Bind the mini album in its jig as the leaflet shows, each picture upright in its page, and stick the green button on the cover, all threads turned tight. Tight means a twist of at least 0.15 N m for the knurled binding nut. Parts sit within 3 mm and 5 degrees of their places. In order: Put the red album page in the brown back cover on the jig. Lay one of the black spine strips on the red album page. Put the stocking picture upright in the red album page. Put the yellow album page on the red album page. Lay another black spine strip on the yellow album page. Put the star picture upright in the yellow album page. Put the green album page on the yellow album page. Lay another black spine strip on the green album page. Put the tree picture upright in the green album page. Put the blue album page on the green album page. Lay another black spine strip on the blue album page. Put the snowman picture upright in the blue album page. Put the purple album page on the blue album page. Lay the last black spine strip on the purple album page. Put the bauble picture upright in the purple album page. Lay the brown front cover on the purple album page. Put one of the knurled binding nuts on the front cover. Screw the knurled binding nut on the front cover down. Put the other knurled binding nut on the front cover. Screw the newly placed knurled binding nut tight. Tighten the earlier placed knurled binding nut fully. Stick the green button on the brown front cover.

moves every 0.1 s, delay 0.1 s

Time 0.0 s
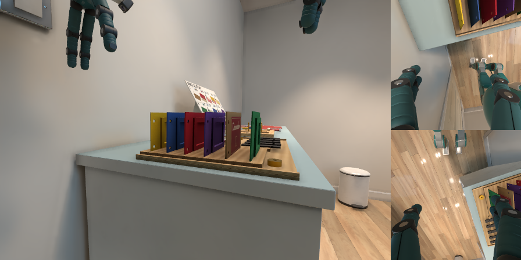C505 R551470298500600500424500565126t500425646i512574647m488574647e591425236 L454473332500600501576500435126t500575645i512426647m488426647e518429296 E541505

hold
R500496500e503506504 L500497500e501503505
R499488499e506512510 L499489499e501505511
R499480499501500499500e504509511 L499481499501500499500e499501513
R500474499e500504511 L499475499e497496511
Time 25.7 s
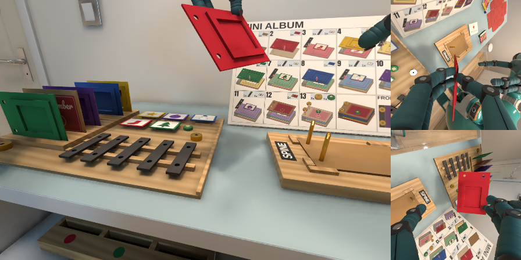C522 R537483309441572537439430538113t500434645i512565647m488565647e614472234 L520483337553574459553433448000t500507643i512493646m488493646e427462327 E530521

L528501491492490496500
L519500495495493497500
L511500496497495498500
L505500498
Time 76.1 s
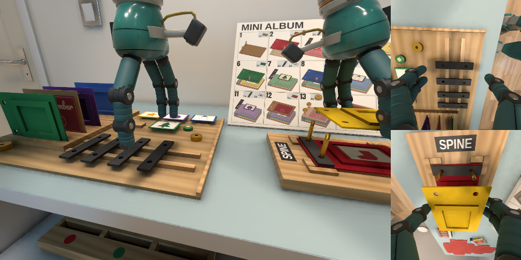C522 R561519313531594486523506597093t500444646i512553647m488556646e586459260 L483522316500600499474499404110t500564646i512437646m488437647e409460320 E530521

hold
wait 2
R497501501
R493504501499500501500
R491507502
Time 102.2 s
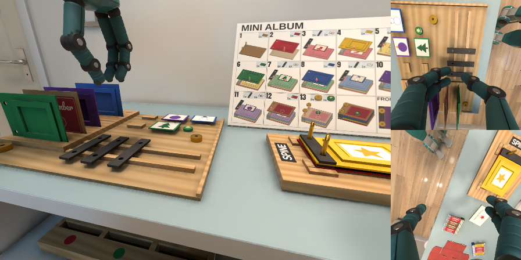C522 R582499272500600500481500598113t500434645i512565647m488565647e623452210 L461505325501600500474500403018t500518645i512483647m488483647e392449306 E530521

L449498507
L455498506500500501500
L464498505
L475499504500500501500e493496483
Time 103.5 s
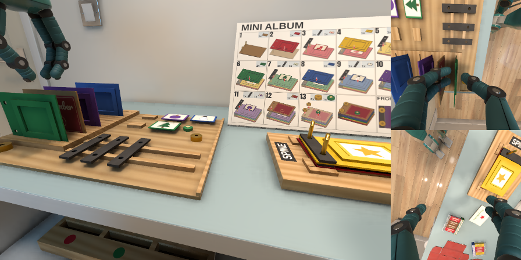C522 R582498272500600500481500598113t500434645i512565647m488565647e623452210 L434505329500600500474500403018t500518645i512483647m488483647e378438282 E530521

L493524503
L496521502
L499514500500500500500
L500507499
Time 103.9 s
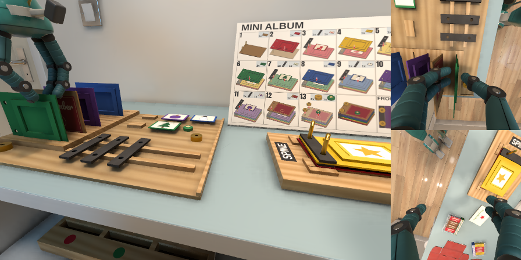C522 R582498272500600500481500598113t500434645i512565647m488565647e623452210 L432515329500600500475500403018t500518645i512483647m488483647e378438282 E530521

L500502500
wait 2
Lt500495500i500505500m500505500
hold
L500500500t500495500i500505500m500505500
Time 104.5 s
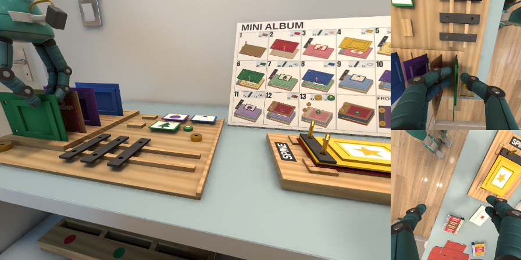C522 R582498272500600500481500598113t500434645i512565647m488565647e623452210 L432515329500600500475500403012t500515645i512486647m488486647e378438282 E530521

Lt500495500i500505500m500505500
Lt500495500i500505500m500505500
Lt500495500i500505500m500505500
Lt500500499i500501500m500506500
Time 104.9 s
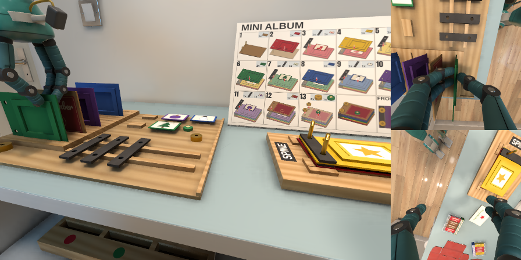C522 R582498272500600500481500598113t500434645i512565647m488565647e623452210 L432515329500600500475500403004t500511646i512490647m488490647e378438282 E530521

Lt500493496i500506497m500506497
Lt500485492i500512494m500511494
Lt500478489i500515493m500514492
L500497500t500480490
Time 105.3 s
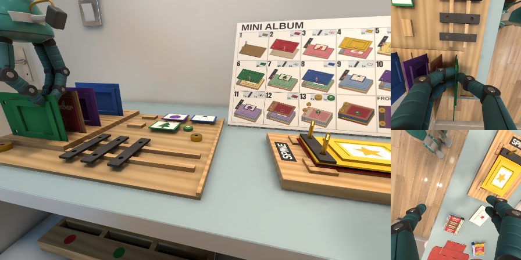C522 R582498272500600500481500598113t500434645i512565647m488565647e623452210 L432515329500600500475500403000t500507643i512492646m488492646e378438282 E530521

L500493500t500484492i500515493m500515492
R499499501501499500500 L500485501i500516492m500516492
R497499503502498501500 L500475500
R493498506503496502500 L508469500498497500500
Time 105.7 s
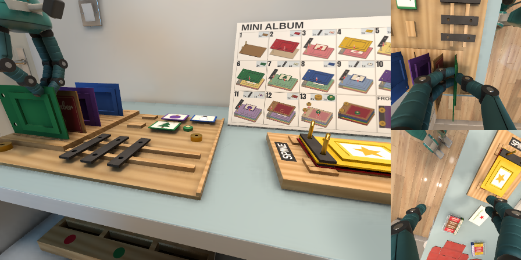C522 R582498273500600501480499598113t500434645i512565647m488565647e623452210 L432510330500600500475500403000t500506643i512492646m488492646e378438281 E530521

R488496509505494504500 L521467500494493498500
R485495512506493505500 L532472502491489497500
R483494514507491505500 L539480502490486496500
R483494514507491505500 L542488502490486496500
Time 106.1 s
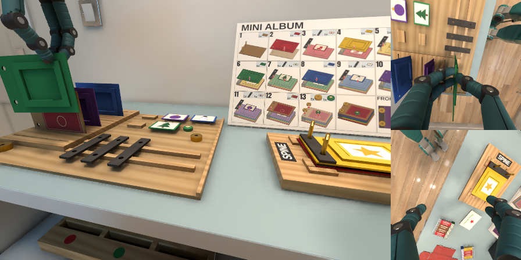C522 R576496277494599508471490595113t500434645i512565647m488565647e623452212 L443497330504600491487492401000t500506643i512492646m488492646e380440288 E530521

R483494514508491505500 L542491502490486496500
R482494514508491505500 L542492502489485495500
R482494514508491505500e498501506 L542494502489485495500
R483494514507491506500e498501506 L542494502490486496500
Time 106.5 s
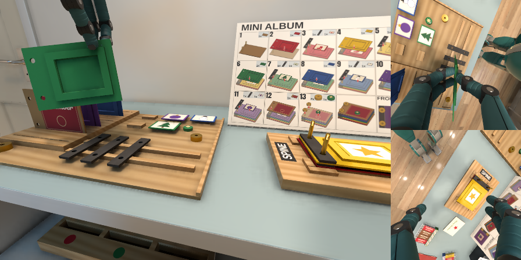C522 R567493285483597519458475587113t500434645i512565647m488565647e622454215 L464493331515596476511474404000t500506643i512492646m488492646e392449307 E530521

R483494514507491506500 L542494501490486496500e525507521
R483494514508492505500 L542494501490485495500
R483494514508492505500 L542494502490485495500t500486493
R482495514508491505500 L541495502490486496500
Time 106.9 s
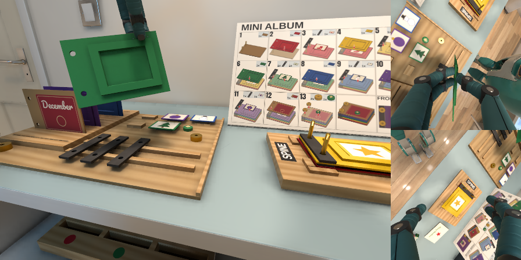C522 R559490291473592527450463578113t500434645i512565647m488565647e621455219 L482490331527590466529459414000t500506644i512492646m488492646e403452316 E530521

R483494514508491505500 L541494502490486496500
R483494514508491506500 L542494501489485495500
R483494514507491506500 L541494501490485495500
R483495514507491505500 L541494501490486495500
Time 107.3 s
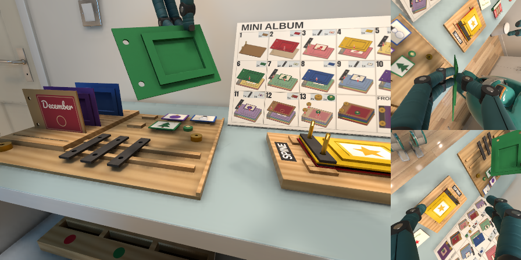C522 R551488297461586532443450565113t500434645i512565647m488565647e620459223 L501488332540583461544445429000t500506644i512492646m488492646e413456322 E530521

R482494515508491505500 L541494502490486495500i500516492m500517491
R482494515508491505500 L541494502490486496500
R483495514508492505500 L541494501490486496500e519501506
R484495514507492505500 L538494501490486496500
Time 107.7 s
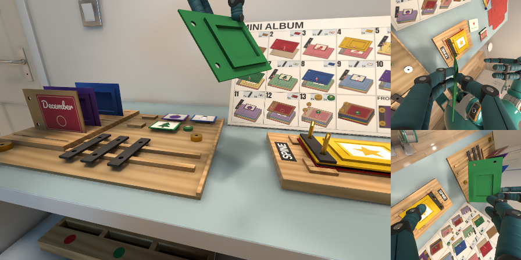C522 R543485304450579536440439551113t500434645i512565647m488565647e618463228 L520485333554574459553433449000t500506644i512492646m488492646e423457325 E530521

R484495513507492505500 L532495501492488496500
R487496511506493504500 L524496500494491497500
R491497507504495503500 L515497500496494498500
R495498504 L508498501
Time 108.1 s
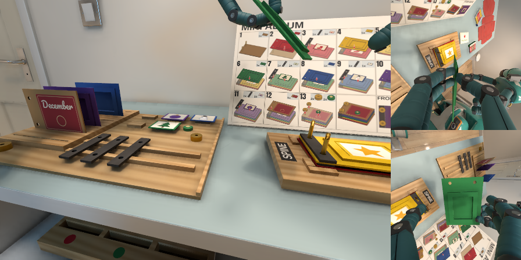C522 R538483309442573537439431539113t500434645i512565647m488565647e616467232 L531483333562567460557426464000t500506644i512492646m488492646e428458327 E530521

R498499502501499501500 L503500500500499499500
hold
hold
hold
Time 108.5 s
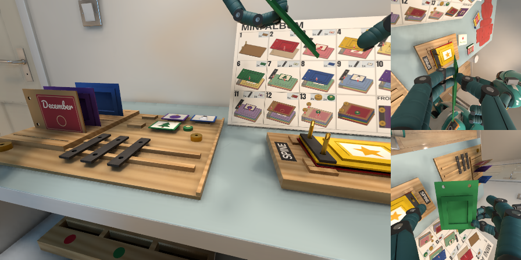C522 R537483309441572537439430538113t500434645i512565647m488565647e615467232 L532483333563567461557426464000t500506644i512492646m488492646e428459327 E530521

hold
R497503502
R494507504501501502500
R490511508502501503500e498507503
R487514510502500503500e495508507
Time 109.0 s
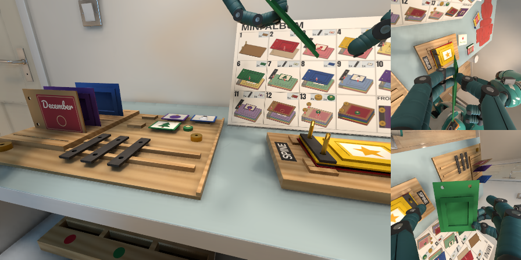C522 R535485310440570538441429538113t500434645i512565647m488565647e615468233 L532483333563567461557426464000t500506644i512492646m488492646e428459327 E530521

R488512509501500502500
R492509506
R496505503
Lt500487494i500517491
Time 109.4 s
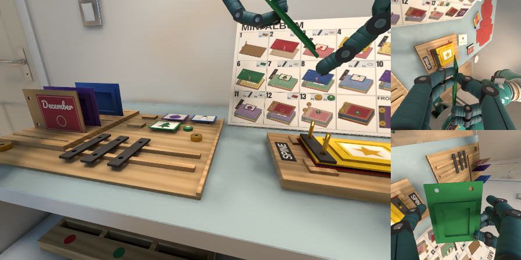C522 R531490314438569539442427537113t500434645i512565647m488565647e613472236 L532483333563567461557426464000t500506644i512492646m488492646e428459327 E530521

hold
hold
Rt500508500i500492500m500492500
Rt500511500i500488500m500488500
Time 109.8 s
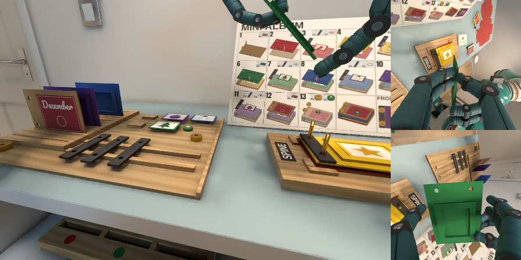C522 R531490314438569539442427537113t500434646i512565647m488564647e613472236 L532483333563567461557426464000t500507644i512493646m488492646e428459327 E530521

Rt500510500
Rt500504500i500495500m500495500
Rt500497500i500499500m500499500
Rt500501502i500497501m500497501
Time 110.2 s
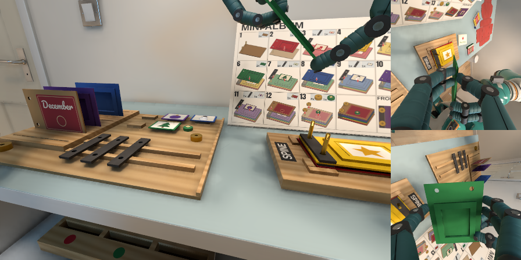C522 R531490314438569539442427537098t500441645i512556646m488556647e613472236 L532483333563567461557426464000t500507644i512493646m488493646e428459327 E530521

Rt500505502i500495501m500495501
hold
Rt500509500i500493500m500493500
hold
Rm500493500
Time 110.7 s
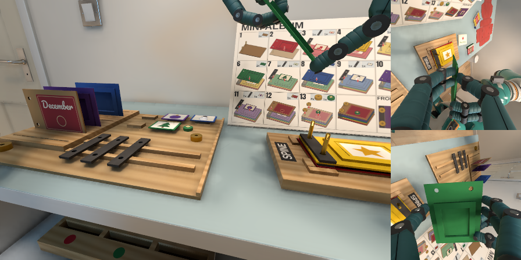C522 R531490314438569539442427537095t500441646i512554647m488554647e613472236 L532483333563567461557426464000t500507644i512493646m488493646e428459327 E530521

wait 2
Lt500493497i500508496m500509496
Lt500500499i500501500m500501500
Lt500501500i500499500m500498500
Lt500502500i500497500m500497500
Lt500503500i500496499m500496499
Lt500509501i500492500m500492500
Lt500517500i500484500m500484500
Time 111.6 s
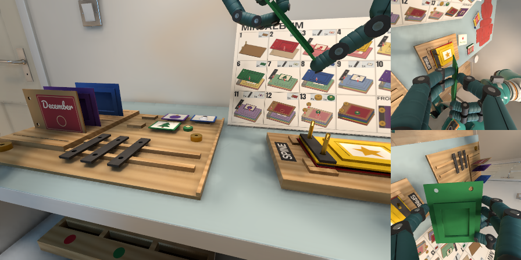C522 R531490314438569539442427537095t500441646i512554647m488554647e613472236 L532483333563567461557426464005t500511644i512489646m488489646e428459327 E530521

Lt500523501i500477501m500478501
Lt500527500i500473500m500474500
Lt500528500i500472500m500473500
Lt500528500i500472500m500472500
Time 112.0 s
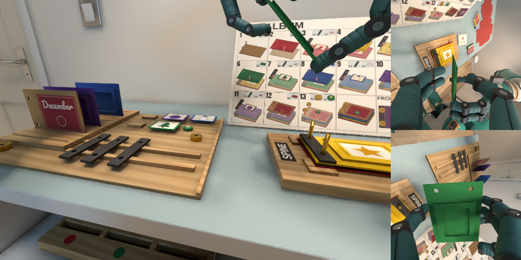C522 R531490314438569539442427537095t500441646i512554647m488554647e613472236 L532483333563567461557426464057t500538646i512464647m488464647e428459327 E530521

Lt500522500i500478500m500477500
Lm500486499
hold
hold
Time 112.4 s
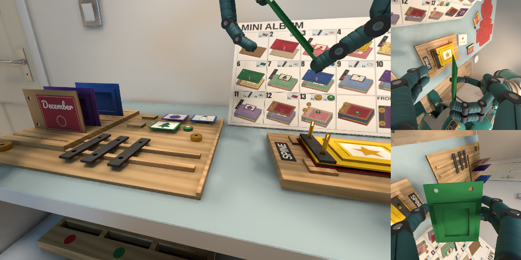C522 R531490314438569539442427537095t500441646i512554647m488554647e613472236 L532483333563567461557426464108t500563646i512438647m488438647e428459327 E530521

hold
hold
hold
R501500500 L498498501
R502501500499502500500 L496495503
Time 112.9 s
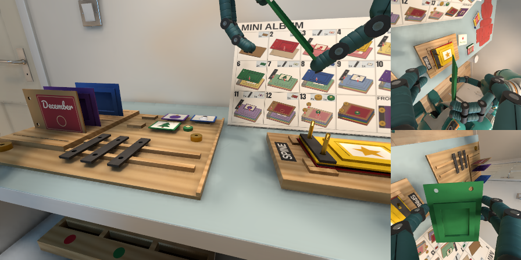C522 R531490314438569539442427537095t500441646i512554647m488554647e613472236 L532483333563567461557426464110t500564646i512438647m488437646e428459327 E530521

R504503500497505499500 L490493504501502501500
R506505499495507498500 L482494504503505502500
R508506499494510497500 L477498502506508502500
R510508499492512497500 L475505498508511503500
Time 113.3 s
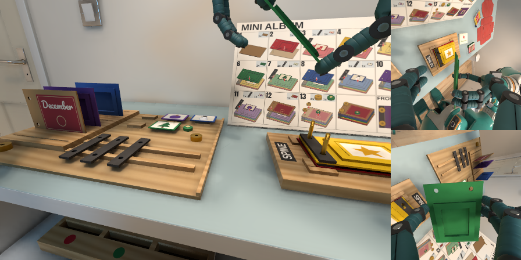C522 R532491314442571540444430544095t500441646i512554647m488554647e613470235 L527481335561569460556427461110t500564646i512438647m488437646e427457326 E530521

R511510500491514496500 L476511495510514504500
R512510500491514496500 L477514494510514504500
R513510499490514496500 L478514493510514504500
R513509500490515496500 L478514493510514504500
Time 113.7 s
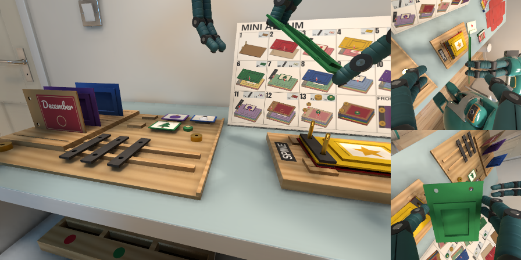C522 R537495314454579540451439563095t500441646i512554647m488554647e613467235 L516485333549577459550436441110t500564646i512438647m488437646e422457325 E530521

R512510500491515496500 L478514493510515504500
R511510500491514496500 L478514493510515505500
R512510500490514496500 L478514493510514505500
R512509500490514496500 L478514493510514504500
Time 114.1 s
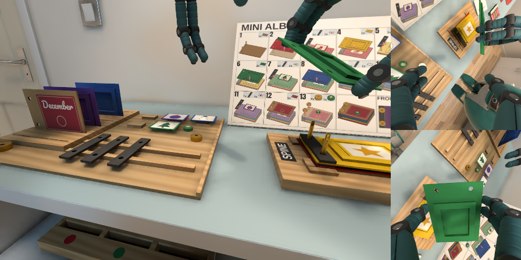C522 R544500313469588536466454582095t500441646i512554647m488554647e611463238 L505492329534586463537451421110t500564646i512438647m488437646e417456323 E530521

R512510500491514496500e495491506 L477514493510514504500
R512510500491515496500 L477514492511514504500e487496494
R512510500491515496500 L478514492510514504500e487493493
R512509500491514496500 L478514493510514504500e487496493
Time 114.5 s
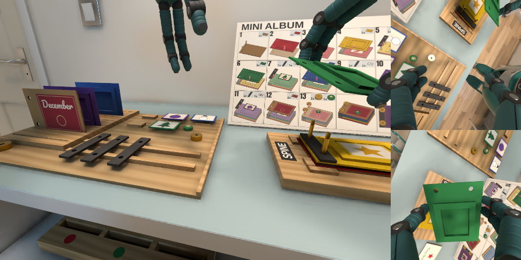C522 R549504313480593530481467592095t500441646i512554647m488554647e610460240 L496497326523592470523465409110t500564646i512438647m488437646e413455321 E530521

R512511500490514496500 L478515493510514505500e486497493
R512511501490514496500 L478515492510514505500e487498493
R512510501491514496500 L478513492510514504500
R512509500491514496500 L477514492510514504500
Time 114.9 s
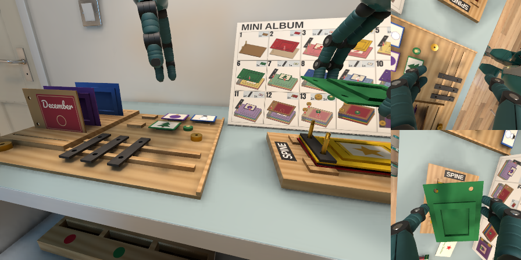C522 R555509313492598517502483599095t500441646i512554647m488554647e605458244 L484504323510598482501482402110t500564646i512438647m488437646e405453317 E530521

R511510500491513497500 L477517492510514504500
R510508501493511497500 L478519493510514504500
R507506500495508497500 L481524494509512504500
R504503500497506498500 L486528495506509503500
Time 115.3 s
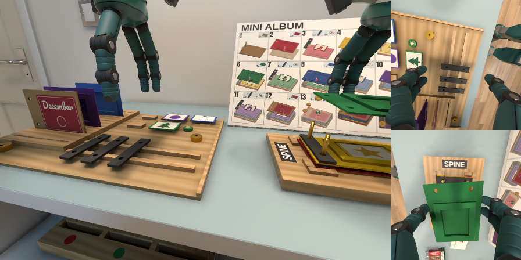C522 R560514313499600506520494598095t500441646i512554647m488554647e602459247 L474513320502600495481496402110t500564646i512438647m488437646e399454313 E530521

R503502500498503499500 L492525497503505501500
L496518499502502501500
R500500500500500500500 L499510500
L501504500500500500500
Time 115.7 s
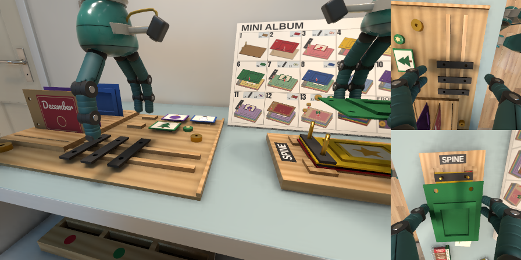C522 R561515313501600503524497597095t500441646i512554647m488554647e602459248 L471522319500600500474500403110t500564646i512438647m488437646e397455312 E530521

hold
L500500500
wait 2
R497504501499500500500
R494509503498500499500
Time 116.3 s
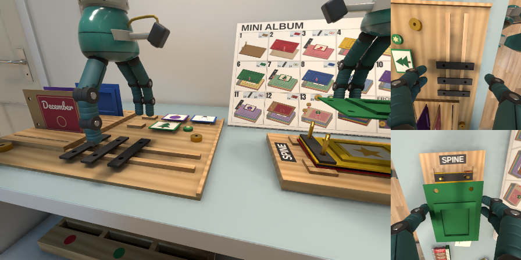C522 R561515313501600503524496597095t500441646i512554647m488554647e601459248 L471523319500600500474500403110t500564646i512438647m488437646e398456313 E530521

R492515504497501499500
R491518505497501499500
R494517503
R498513501
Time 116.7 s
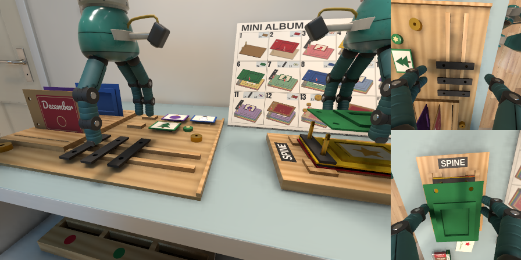C522 R557521315502600499525500597095t500441646i512554647m488554647e597463252 L471523319500600500474500403110t500564646i512438647m488437646e398456313 E530521

R500509500
R500506500
R500505500
R500504500
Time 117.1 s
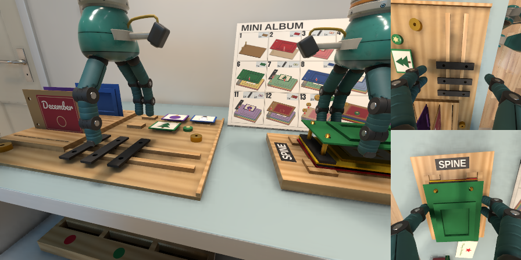C522 R557525315502600499525500597095t500441646i512554647m488554647e597465252 L471523319500600500474500403110t500564646i512438647m488437646e398456313 E530521

hold
hold
hold
R500505500 L500504500
